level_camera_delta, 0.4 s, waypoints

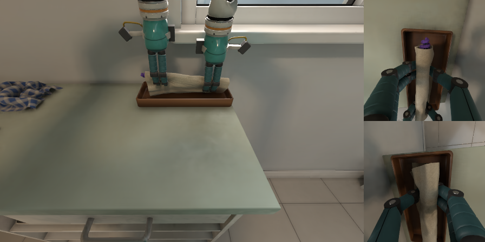R 82 203 390, 1 99 15, -1 15 -99, 0, tips 0 -7 144, 12 8 146, -12 8 145. L -59 175 385, 0 99 13, 1 -13 99, 11, tips 0 13 144, 12 -14 146, -12 -15 146. Base. Head 0 42. Camera 1050, 0 67 74, 100 0 0

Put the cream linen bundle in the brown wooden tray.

R500507490486500500501t500502499i500498499m500499500 L500515488487500500490t500497499i500502499m500503499 B500500500
